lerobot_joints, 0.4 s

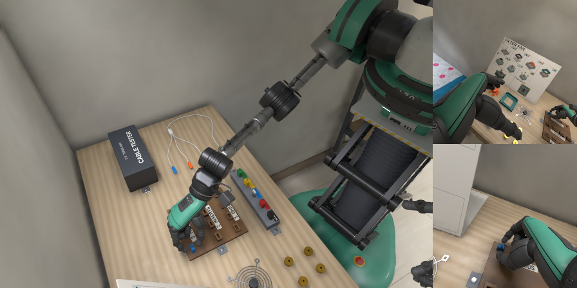R joints 52 12 -27 64 20 -61 42, 706 -131 32, 9 32 -94, 96 -27 0, 10, tips 15 29 124, 16 65 125, 6 43 74, -10 40 66, -21 39 60. L joints 21 33 6 143 37 -90 85, 471 193 283, 45 -66 -60, -81 -59 4, 96, tips 15 12 123, 21 -106 124, 4 -106 125, -13 -107 122, -28 -104 102. Torso joints 241. Base. Camera 847 171 737, -42 -55 -73, -78 63 -2
{"right_j1.pos": 52.3, "right_j2.pos": 12.1, "right_j3.pos": -27.4, "right_j4.pos": 63.6, "right_j5.pos": 20.0, "right_j6.pos": -60.7, "right_j7.pos": 42.3, "right_grip.pos": 11, "right_thumb_x.pos": 15.0, "right_thumb_y.pos": 28.7, "right_thumb_z.pos": 124.1, "right_index_x.pos": 15.5, "right_index_y.pos": 64.8, "right_index_z.pos": 125.3, "right_middle_x.pos": 6.2, "right_middle_y.pos": 43.2, "right_middle_z.pos": 73.8, "right_ring_x.pos": -9.6, "right_ring_y.pos": 40.4, "right_ring_z.pos": 66.2, "right_little_x.pos": -21.1, "right_little_y.pos": 39.3, "right_little_z.pos": 59.9, "left_j1.pos": 20.7, "left_j2.pos": 33.1, "left_j3.pos": 6.0, "left_j4.pos": 143.4, "left_j5.pos": 36.5, "left_j6.pos": -89.8, "left_j7.pos": 85.0, "left_grip.pos": 100, "left_thumb_x.pos": 15.0, "left_thumb_y.pos": 12.0, "left_thumb_z.pos": 123.1, "left_index_x.pos": 21.1, "left_index_y.pos": -105.6, "left_index_z.pos": 124.2, "left_middle_x.pos": 4.0, "left_middle_y.pos": -106.2, "left_middle_z.pos": 125.3, "left_ring_x.pos": -12.6, "left_ring_y.pos": -106.9, "left_ring_z.pos": 121.5, "left_little_x.pos": -28.1, "left_little_y.pos": -104.4, "left_little_z.pos": 102.2, "t1.pos": 241.2, "forward.pos": 0.0, "left.pos": 0.0, "turn_left.pos": 0.0}

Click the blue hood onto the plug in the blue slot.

{"right_j1.pos": 52.4, "right_j2.pos": 11.9, "right_j3.pos": -27.5, "right_j4.pos": 62.9, "right_j5.pos": 19.9, "right_j6.pos": -60.2, "right_j7.pos": 42.3, "right_grip.pos": 2, "right_thumb_x.pos": 15.0, "right_thumb_y.pos": 34.4, "right_thumb_z.pos": 124.2, "right_index_x.pos": 15.6, "right_index_y.pos": 58.0, "right_index_z.pos": 125.4, "right_middle_x.pos": 6.1, "right_middle_y.pos": 43.6, "right_middle_z.pos": 73.9, "right_ring_x.pos": -9.7, "right_ring_y.pos": 40.6, "right_ring_z.pos": 66.2, "right_little_x.pos": -21.7, "right_little_y.pos": 39.1, "right_little_z.pos": 59.3, "left_j1.pos": 20.7, "left_j2.pos": 33.1, "left_j3.pos": 6.1, "left_j4.pos": 143.4, "left_j5.pos": 36.5, "left_j6.pos": -89.8, "left_j7.pos": 85.0, "left_grip.pos": 100, "left_thumb_x.pos": 15.0, "left_thumb_y.pos": 12.0, "left_thumb_z.pos": 123.1, "left_index_x.pos": 21.1, "left_index_y.pos": -105.6, "left_index_z.pos": 124.2, "left_middle_x.pos": 4.0, "left_middle_y.pos": -106.2, "left_middle_z.pos": 125.3, "left_ring_x.pos": -12.6, "left_ring_y.pos": -106.9, "left_ring_z.pos": 121.5, "left_little_x.pos": -28.1, "left_little_y.pos": -104.4, "left_little_z.pos": 102.2, "t1.pos": 241.2, "forward.pos": 0.1, "left.pos": -0.1, "turn_left.pos": 0.0}
